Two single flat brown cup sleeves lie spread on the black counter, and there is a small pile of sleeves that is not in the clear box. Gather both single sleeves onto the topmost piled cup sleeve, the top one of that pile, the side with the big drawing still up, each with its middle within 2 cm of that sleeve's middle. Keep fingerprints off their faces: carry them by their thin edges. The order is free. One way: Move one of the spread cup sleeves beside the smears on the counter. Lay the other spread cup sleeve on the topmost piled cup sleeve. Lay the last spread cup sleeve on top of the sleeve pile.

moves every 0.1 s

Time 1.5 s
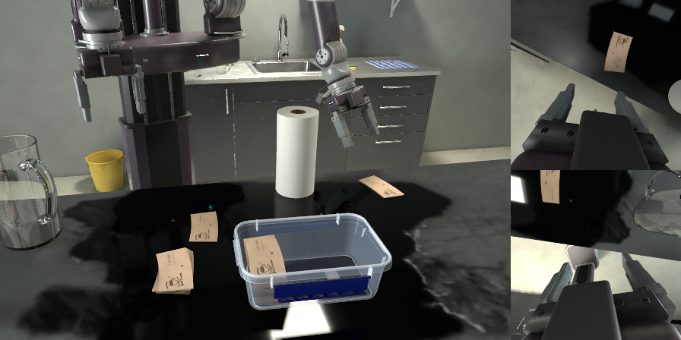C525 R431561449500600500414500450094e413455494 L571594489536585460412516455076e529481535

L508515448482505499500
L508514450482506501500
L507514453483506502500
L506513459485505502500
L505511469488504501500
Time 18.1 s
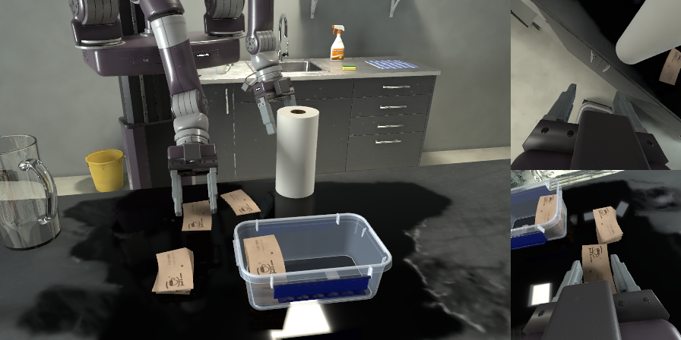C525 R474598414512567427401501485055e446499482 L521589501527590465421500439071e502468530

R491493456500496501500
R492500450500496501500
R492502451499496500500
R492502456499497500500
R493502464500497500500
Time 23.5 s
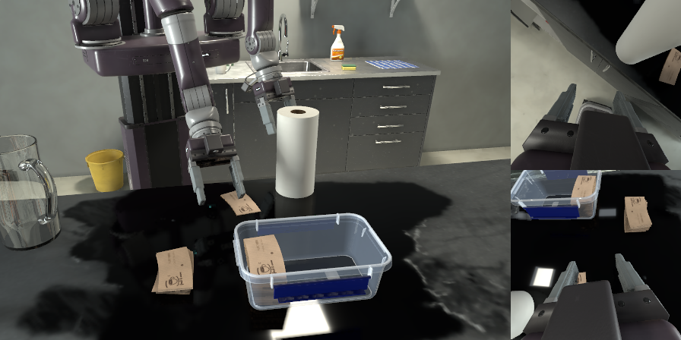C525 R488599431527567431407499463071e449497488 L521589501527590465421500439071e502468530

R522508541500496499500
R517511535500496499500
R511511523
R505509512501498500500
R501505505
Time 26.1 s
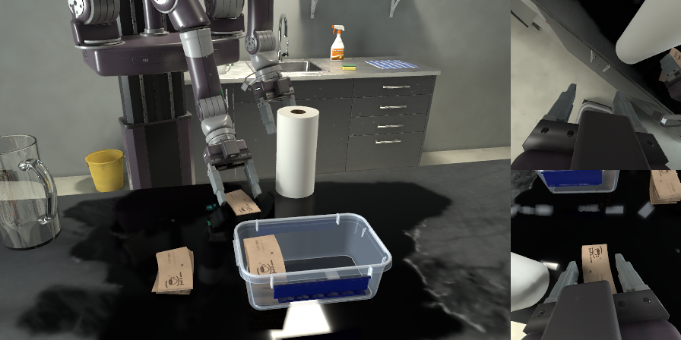C525 R495608444531567433409500458071e456505497 L521589501527590465421500439071e502468530

hold
hold
hold
hold
R499499500500500500482
hold
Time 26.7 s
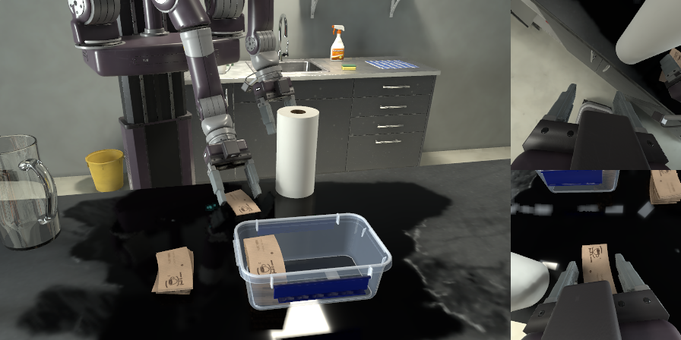C525 R495608444531567433409500458060e456504497 L521589501527590465421500439071e502468530

hold
hold
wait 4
R497494499
R494487494
R485482483499502500500
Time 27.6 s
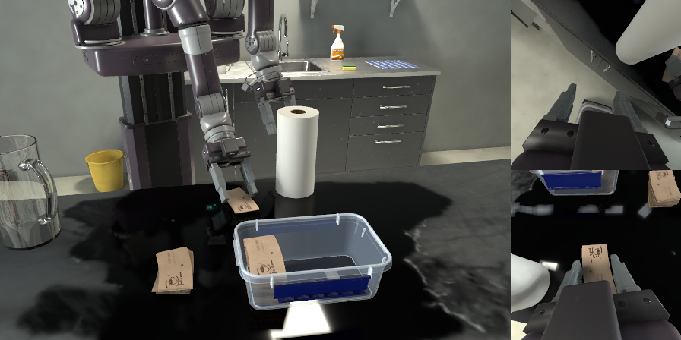C525 R494605443531567433409500458055e455502496 L521589501527590465421500439071e502468530

R475482472499504500500
R470486463499505501500
R469490459500505502500
R471493456500505502500
R474496455499505501500
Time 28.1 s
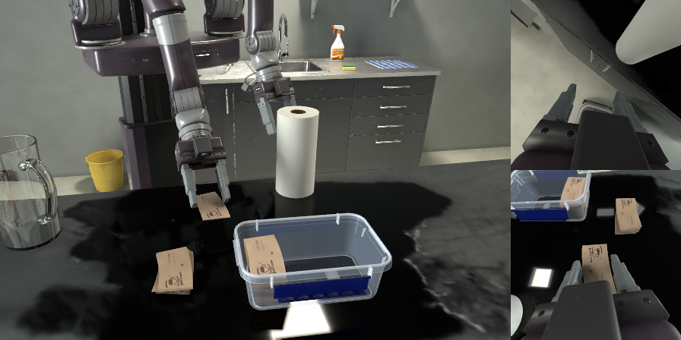C525 R479599423524567430406498466055e445497485 L521589501527590465421500439071e502468530

R477498453499505501500
R480499452499505500500
R484499451500504500500
R489500451500503499500
R494501456500503498500
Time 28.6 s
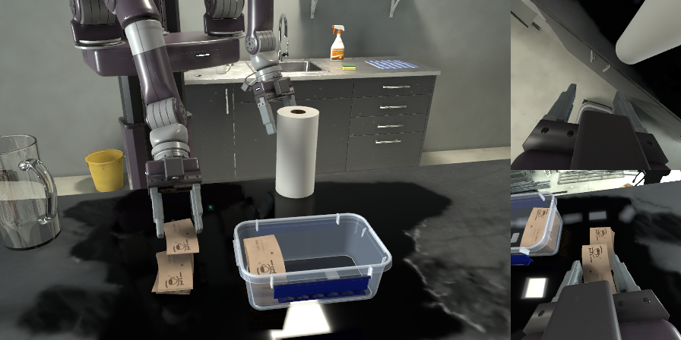C525 R470599396518567428404497473055e436505473 L521589501527590465421500439071e502468530

R498502463500503498500
R501504475
R503505488500500499500
R502502496
R501499500499500499500
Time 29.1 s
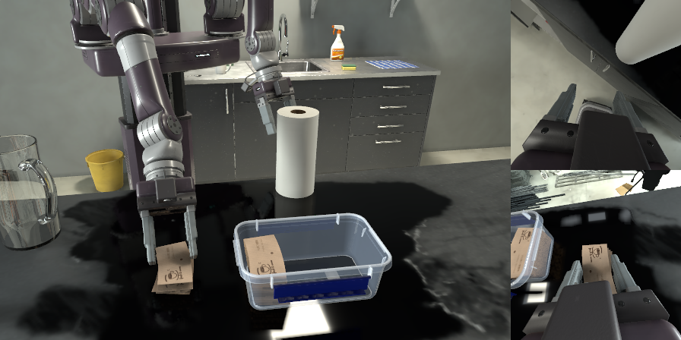C525 R469601383518567428403499475055e434514468 L521589501527590465421500439071e501468530

R500499502
hold
hold
R499501501
R499502501
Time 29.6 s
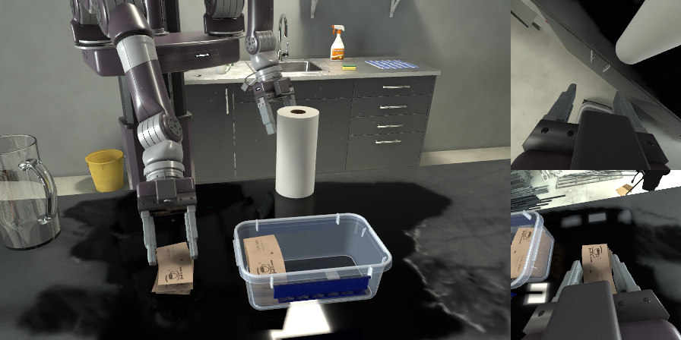C525 R470602383518567428403500475055e434514468 L521589501527590465421500439071e502468530

R499502502
R499502502
R499502502
R499501502500500500516
hold
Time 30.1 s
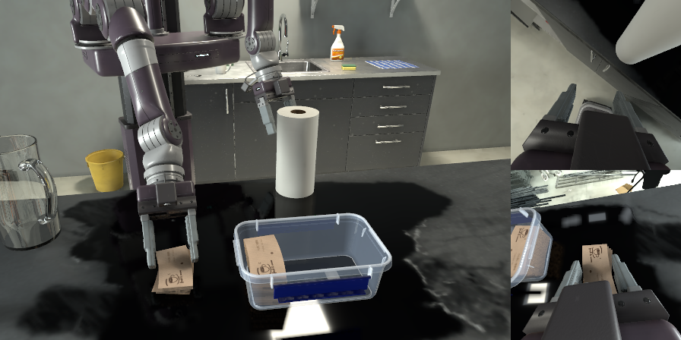C525 R469603383518567428403500476070e434516468 L521589501527590465421500439071e502468530

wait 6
R500499502
hold
hold
hold
R499493502
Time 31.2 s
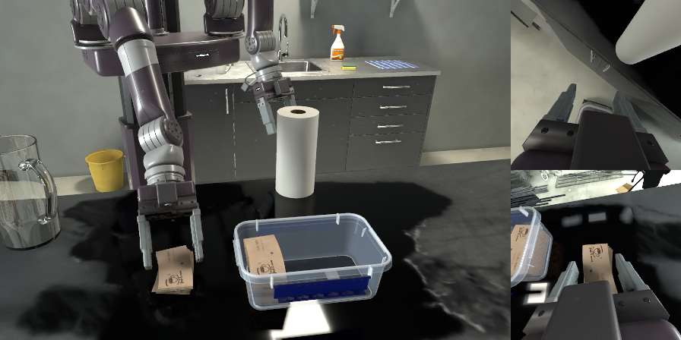C525 R470603384518567428403500476071e434516468 L521589501527590465421500439071e502468530

R498487503
R496478509
R494472515500500500523
R492470522
R490473527
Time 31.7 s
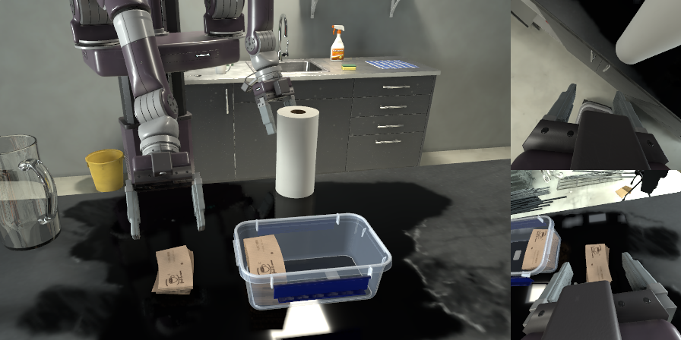C525 R467591391518566428403500475094e434501471 L521589501527590465421500439071e502468530

R490477527
R491481524
R494487517
R496492510
R498496505
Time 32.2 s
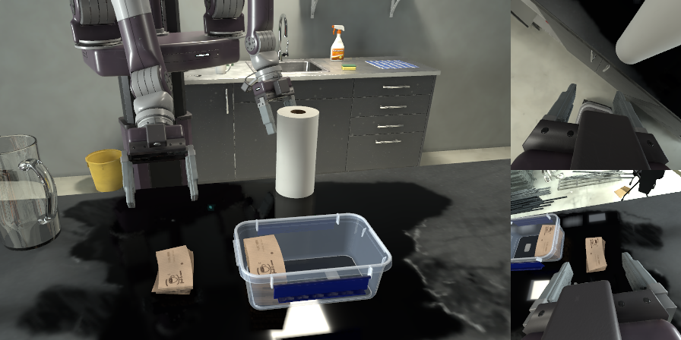C525 R464583400518567428403500475094e432489476 L521589501527590465421500439071e502468530

R499498502
hold
hold
hold
hold
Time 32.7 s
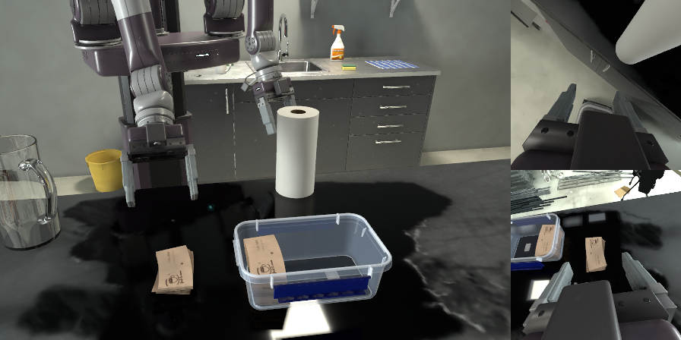C525 R464583400518567428403500475094e432488476 L521589501527590465421500439071e502468530

hold
hold
hold
hold
hold
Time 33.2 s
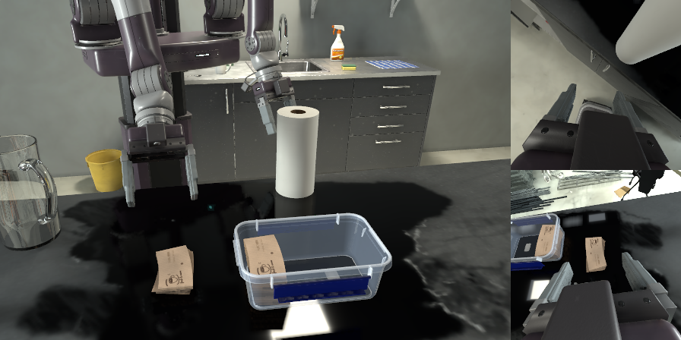C525 R464583400518567428403500475094e432488476 L521589501527590465421500439071e502468530

done
